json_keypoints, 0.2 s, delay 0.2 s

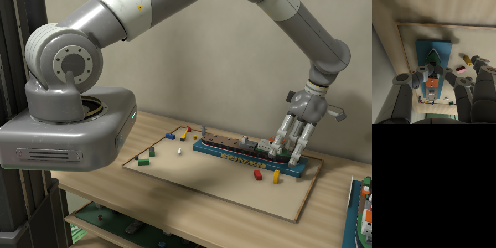R 590 349 92, -21 12 -97, -44 -90 -1, 0, tips 0 -12 175, 30 96 176, 0 10 178, -30 96 176. Base. Camera 332 -660 567, -6 92 -39, 100 7 1
{"arm": {"points": [615.3, 335.0, 208.2, 594.5, 358.2, 91.9, 585.7, 340.2, 91.6], "thumb": [0.0, -12.5, 175.5], "index": [30.3, 96.0, 175.7], "middle": [0.0, 10.1, 177.7], "ring": [-30.3, 95.6, 176.1]}, "base": [0.0, 0.0, 0.000]}

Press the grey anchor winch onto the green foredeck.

{"arm": {"points": [615.4, 335.3, 210.7, 599.6, 368.8, 94.6, 580.5, 330.0, 94.0], "thumb": [0.0, -23.8, 176.2], "index": [30.3, 123.4, 157.8], "middle": [0.0, 23.7, 178.4], "ring": [-30.3, 123.6, 158.1]}, "base": [0.2, 0.0, 0.000]}
